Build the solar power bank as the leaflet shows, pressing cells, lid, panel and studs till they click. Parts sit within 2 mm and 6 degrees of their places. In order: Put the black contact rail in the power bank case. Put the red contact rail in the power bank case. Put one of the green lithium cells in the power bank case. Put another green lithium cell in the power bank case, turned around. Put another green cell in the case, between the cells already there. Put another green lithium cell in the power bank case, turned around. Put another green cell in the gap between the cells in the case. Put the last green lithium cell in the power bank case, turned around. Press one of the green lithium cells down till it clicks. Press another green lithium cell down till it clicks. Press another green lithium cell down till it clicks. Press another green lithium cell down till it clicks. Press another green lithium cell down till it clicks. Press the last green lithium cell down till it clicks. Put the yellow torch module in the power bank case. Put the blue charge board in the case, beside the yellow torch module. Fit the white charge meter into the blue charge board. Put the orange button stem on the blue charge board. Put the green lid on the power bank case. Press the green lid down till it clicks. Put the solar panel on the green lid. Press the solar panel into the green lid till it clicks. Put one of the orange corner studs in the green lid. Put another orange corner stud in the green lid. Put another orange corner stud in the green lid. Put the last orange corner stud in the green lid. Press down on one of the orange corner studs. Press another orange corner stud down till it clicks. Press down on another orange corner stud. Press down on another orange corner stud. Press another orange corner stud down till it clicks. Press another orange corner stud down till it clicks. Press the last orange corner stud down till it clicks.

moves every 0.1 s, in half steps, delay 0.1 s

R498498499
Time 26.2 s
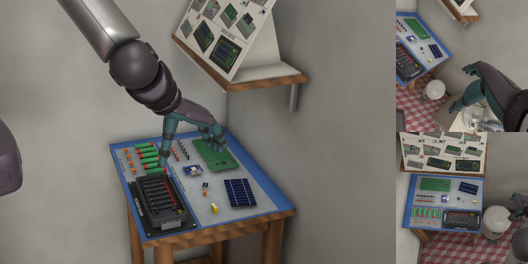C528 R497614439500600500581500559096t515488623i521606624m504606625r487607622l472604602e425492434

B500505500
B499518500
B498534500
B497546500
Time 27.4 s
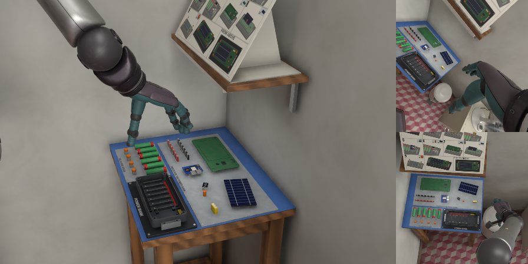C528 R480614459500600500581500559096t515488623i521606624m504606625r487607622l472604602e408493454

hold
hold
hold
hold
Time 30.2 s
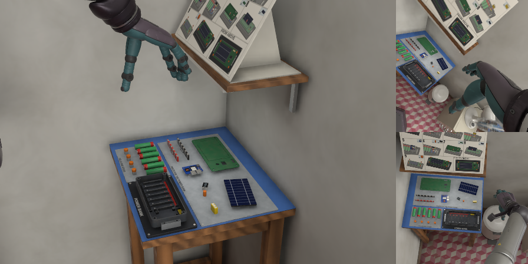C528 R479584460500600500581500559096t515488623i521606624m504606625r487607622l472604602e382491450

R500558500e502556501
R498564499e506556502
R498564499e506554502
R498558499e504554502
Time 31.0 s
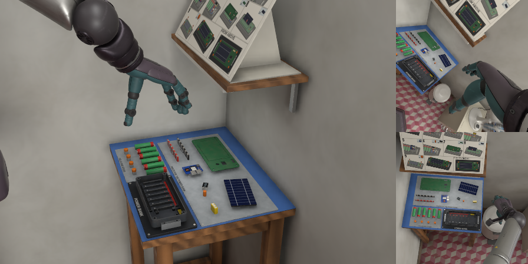C528 R479603460500600500581500559096t515488623i521606624m504606625r487607622l472604602e383508450

R499552497e498554499
R498550499e498554499
R498554499e500554500
R500554500e500554500
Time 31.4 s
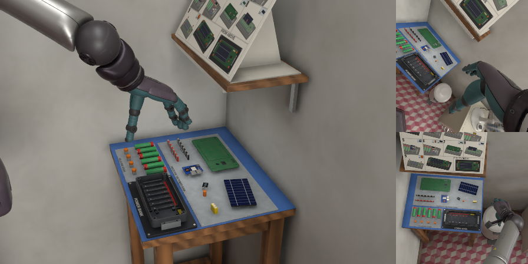C528 R479613460500600500581500559096t515488623i521606624m504606625r487607622l472604602e383519450

R500552500e500554500
R500550500e498554499
R499554497e500554500
R499554497e500554500
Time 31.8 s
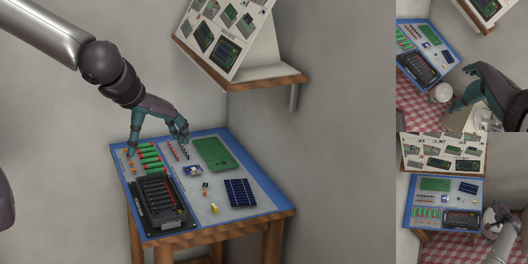C528 R479622460500600500581500559096t515488623i521606624m504606625r487607622l472604602e383528450

R499554497e500554500
R498552499e498554499
R498556499e500554500
R498554499e500554500
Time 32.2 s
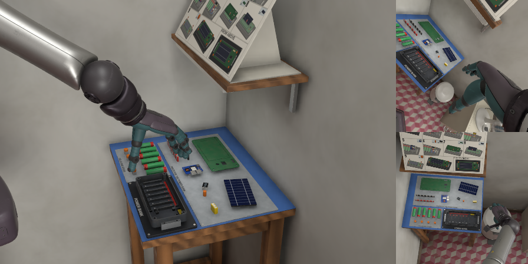C528 R479631460500600500581500559096t515488623i521606624m504606625r487607622l472604602e383537450

R498554499e500554500
R498552499e498554499
R498554499e500554500
R501552498e500554500
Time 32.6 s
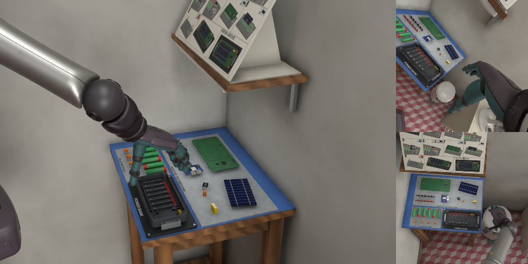C528 R479639460500600500581500559096t515488623i521606624m504606625r487607622l472604602e383544450

R501554498e502554501
R501552498e500554500
R498552499e498554499
R498552499e498554499
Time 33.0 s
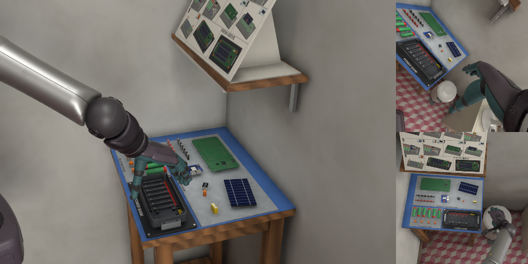C528 R479648460500600500581500559096t515488623i521606624m504606625r487607622l472604602e383553450

R498552499e498554499
R498554499e500554500
R498552499e500554500
R500552500e500554500
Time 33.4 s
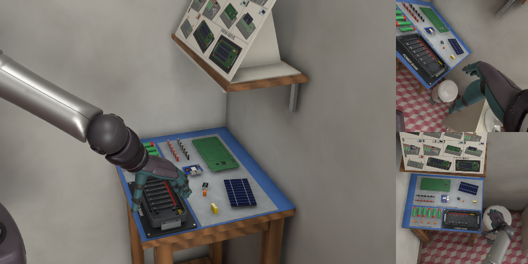C528 R479658460500600500581500559096t515488623i521606624m504606625r487607622l472604602e383564450

R500552500e500554500
R501552498e500554500
R499554497e500554500
R499552497e500554500
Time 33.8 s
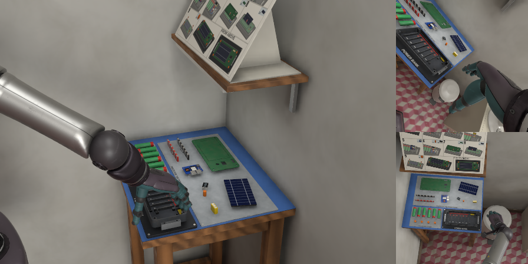C528 R479667460500600500581500559096t515488623i521606624m504606625r487607622l472604602e383573450

R498550499e498554499
R498542499e494554498
R500534500e493546497
R500526500e496534498
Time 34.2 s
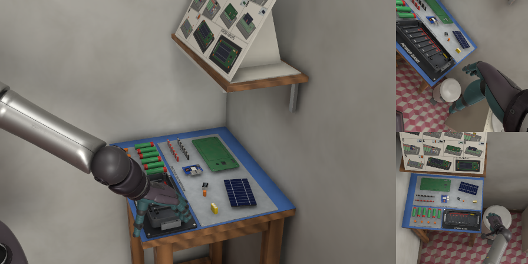C528 R479675460500600500581500559096t515488623i521606624m504606625r487607622l472604602e382581450

R500516500e498520499
hold
hold
R499502497
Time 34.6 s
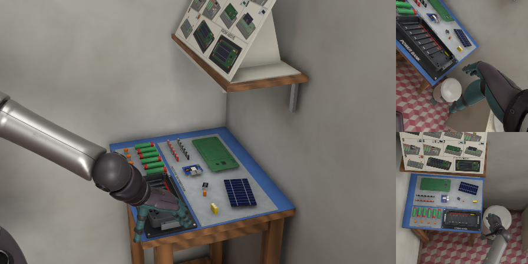C528 R479677460500600500581500559096t515488623i521606624m504606625r487607622l472604602e382584450

hold
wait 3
Rr500497501
Ri501500500m501500500r500476499l501488505
Ri502500500m502500500r501442481l504457504
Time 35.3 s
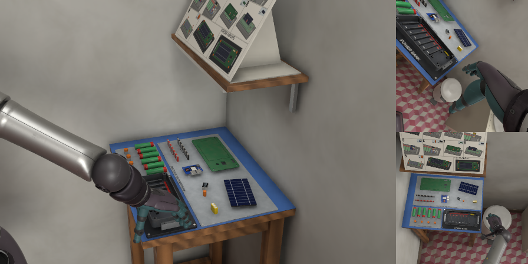C528 R479677460500600500581500559096t515488623i521606624m504606625r487606622l472604602e382584450

Ri502500500r502441455l507438480
Rr502465451l505452456
Rr501491469l502480458
Rr501499490l501499479
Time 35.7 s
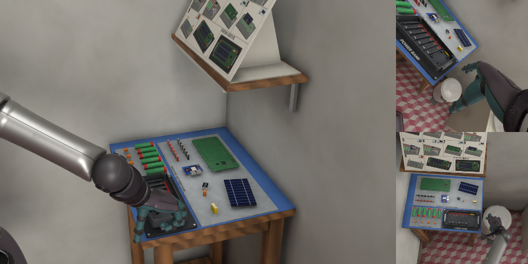C528 R479677460500600500581500559096t515488623i523606624m506606625r489540575l478537574e382584450

Rr501500498l501501495
Rr500500498l501500498
Rr500500498
Rr500500498l500500498
Rr500500498
hold
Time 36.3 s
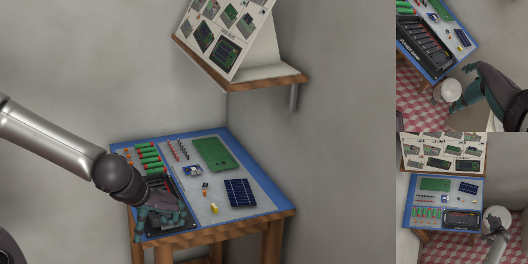C528 R479678460500600500581500559096t515488623i523606624m506606625r490540566l479539560e382584450

Rl500501499
Rr500501499
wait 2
R500498500
R506496507501500498500
R517492522503500493500
R533484542506500485500
R549474564508498475500
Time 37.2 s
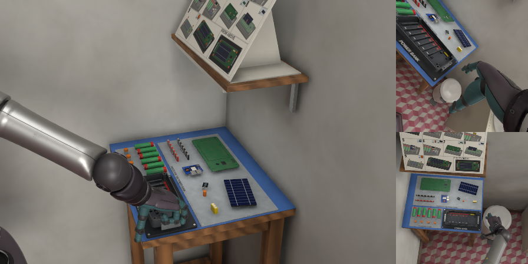C528 R480677461501600500581499559096t515488623i523606624m506606625r490540566l479539560e383584450

R562464584510500470500
R570458603513502464500
R570452618515506463500
R566450627517510464500
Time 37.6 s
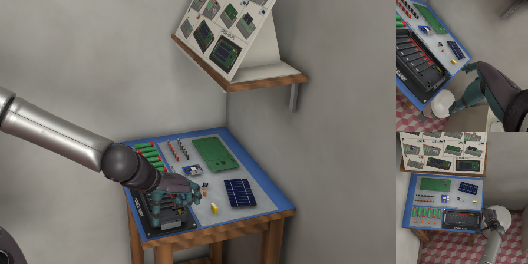C528 R490672474516599506579484559096t515488623i523606624m506606625r490540566l479539560e385584451

R556450631517514468500
R541458630517518475500
R525468627514522482500
R506484622511524489500
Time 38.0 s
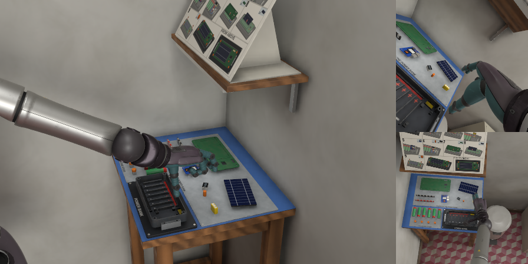C528 R502663498536592513578462549096t515488623i523606624m506606625r490540566l479539560e389585455

R486496611509524499500
R469512602505522509500e513506527
R453522591502520516500e511506526
R443532580500516522500e509506525
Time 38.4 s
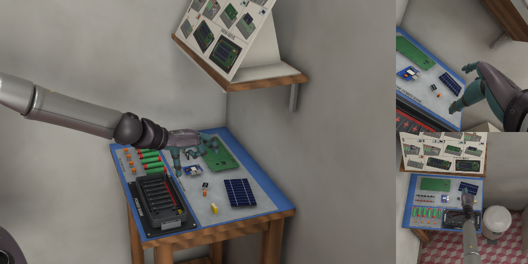C528 R500663516538592512584460537096t515488623i523606624m506606625r490540566l479539560e391586459

R439536568497512523500e509504521
R444532552497508523500e506504516
R452526538497506518500
R466518525498504514500
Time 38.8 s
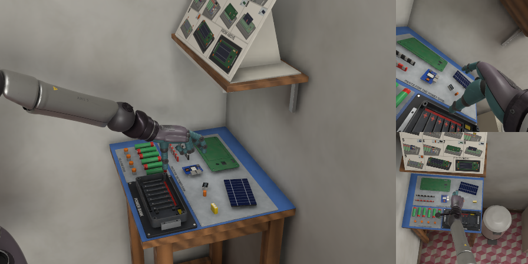C528 R492669527529595509590470531096t515488623i523606624m506606625r490540566l479539560e392586462

R479508513
hold
hold
hold
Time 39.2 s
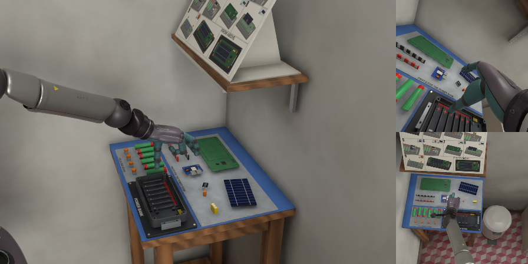C528 R487671530523597507592476530096t515488623i523606624m506606625r490540566l479539560e392587462

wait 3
R500498496
hold
hold
R500498496
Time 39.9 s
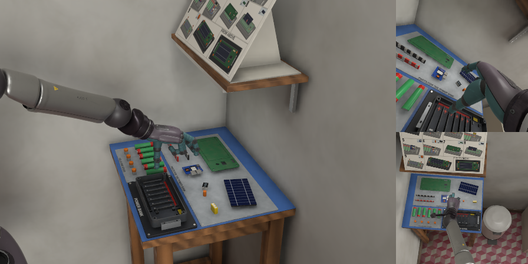C528 R487671530523597508592476530096t515488623i523606624m506606625r490540566l479539560e392587462

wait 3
R500498506t500510501i500486501m500489500
R500500515499500502500t500512501i500485501m500488500
R504502532t500514501i501488500m500488500
R506506548498500506500t500512500i501489500m500488500
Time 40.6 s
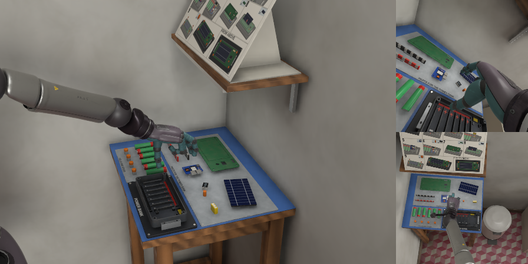C528 R487671531522597508592476530080t515498624i523591625m506596625r490540566l479539560e394587463

R508508564498500506500t500512500i500488500m500488500
R508508575497500507500t500512500i500488500m500488500
R508508579497498507500t500511500i500488500m500488500
R510508580497500507500t500510500i500488500m500488500
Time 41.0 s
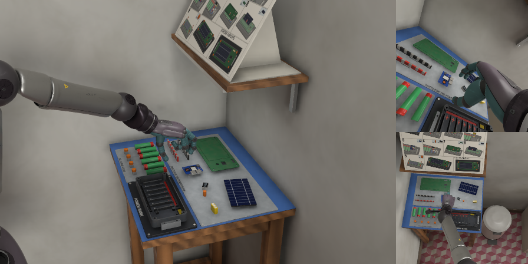C528 R489672542519598506593480530051t515513625i524577625m506581625r490540566l479539560e400590470

R511508583499500508500t500509500i500488500m500488500
R511508583499500508500t500510500i500494500m501488500
R509508582498500510500t500510500i500494500m501495500
R509510582498500510500t500504500m500495500
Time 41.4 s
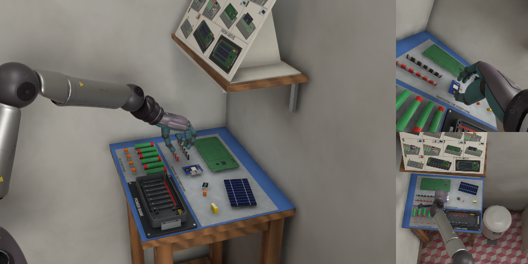C528 R490674556514599504594485531025t515525625i524565626m506565626r490540566l479539560e407596479

R510512580497500507500t500505500
R511518578499498508500t500504499i499497499m500497499
R508530568498498506500t501514496i499493498m500493497r500500497l500500498
R507542557500500506500t500501500i500501500m500499500r500500499l501500500
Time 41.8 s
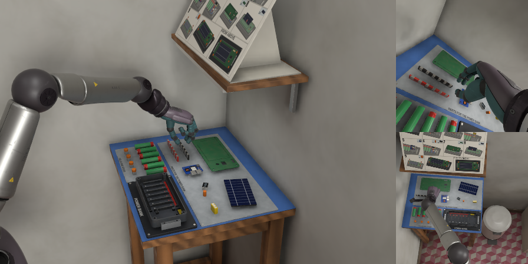C528 R492676568510600503595490531016t515531624i524561625m506562625r490540566l479539560e412601486

R505546541r500500501l500500501
R503544523m500503501
R502534510i500501500
R501524503
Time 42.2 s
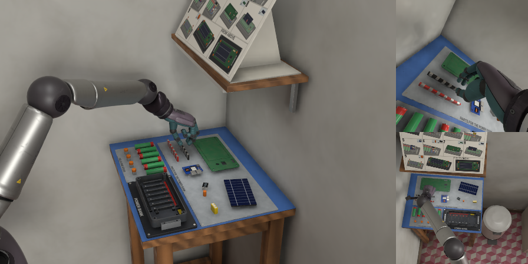C528 R493683576507600502595493531014t515533624i524562625m506561625r490540566l479539560e416608493

R500514500
hold
hold
hold
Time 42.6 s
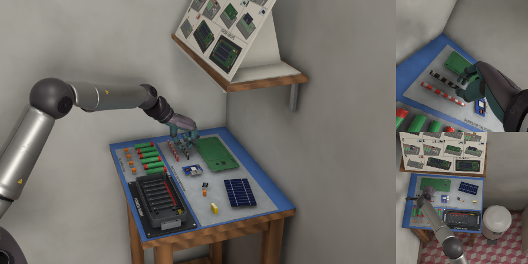C528 R493687577507600502595493531014t515532624i524561625m506561625r490540566l478539560e417609494

R502504496
R502512496499500502500
R502516496
R502516496
hold
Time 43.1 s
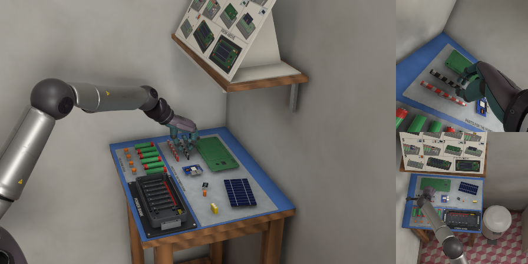C528 R493689576506600502595494531014t515532624i524561625m506561625r490540566l478539560e417610494

hold
R499500497
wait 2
Rt500505500i500496500m500496500
hold
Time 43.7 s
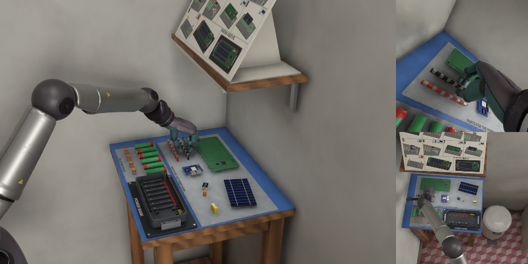C528 R493690576506600502595494531014t515532624i524561625m506561625r490540566l478539560e417610495

Rt500505500i500496500m500496500
Rt500505500i500496500m500495500
Rt500505500i500496500
Rt500501500i500495500m500498500
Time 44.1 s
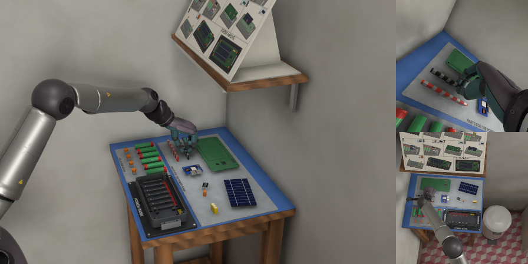C528 R493690576506600502595494531003t515538625i524556625m506556625r490540566l478539560e417610495

Rt500503498i500499499
Rt501508497i499498499m500497498r500500498l501500498
Rt501513495i499497498m499495497r500500497
Rt501512496i499495498r500500497l501500497
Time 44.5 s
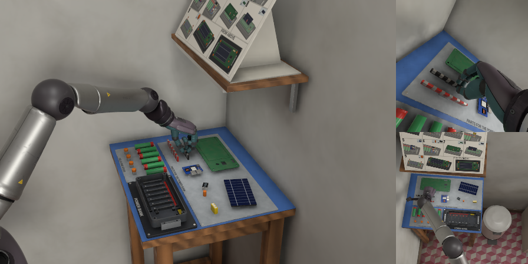C528 R493690576506600502595494531002t515538624i524555625m507555625r490540566l479539559e417610495

R499496497r500500497
R499492497m500495498r500500497l501500497
R499478497r500500497
R500456496r500500497l500500498
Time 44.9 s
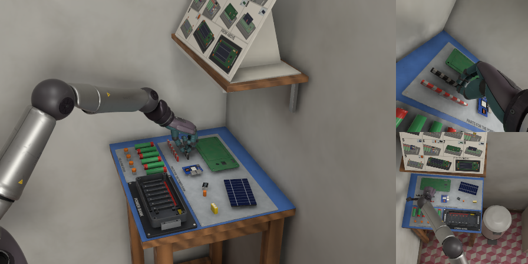C528 R493690576506600502595494531001t515539624i524555625m506555625r490540562l479539556e417610495

R493434480r500500497l500500498
R484420454498500499500
R473428424496500498500r500501498l500501498e469440435
R464452399494500498500
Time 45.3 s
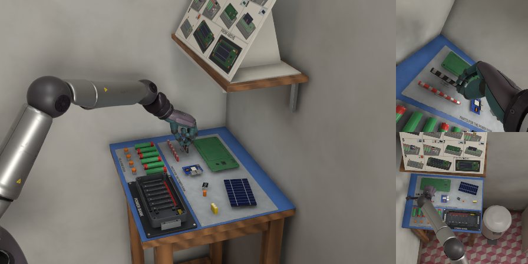C528 R492679572506600501595494531001t515540624i524555625m506555625r491540559l479540553e414603488

R458476381493500497500
R457492374492500499500r499501499l500501499
R456498371492500499500
R456500371492500499500
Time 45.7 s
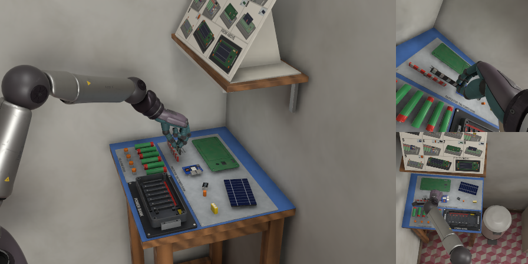C528 R486675556508600498595493531001t515540624i524555625m506555625r490541557l479541552e407595478

R454498371492500499500r500501499l500501499
R454498371492500499500
R454498371492500499500
R454500371490500498500
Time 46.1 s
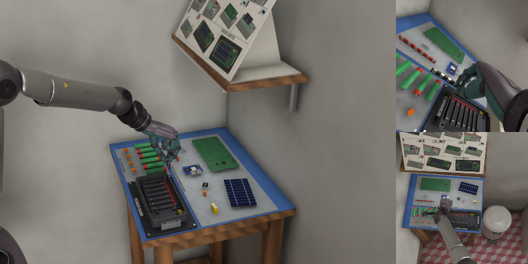C528 R479675535509599494595493532001t515540624i524555625m506555625r490542556l478542551e396588466

R457500374
R458502381493500497500
R466506399494500498500
R472510428494500498500
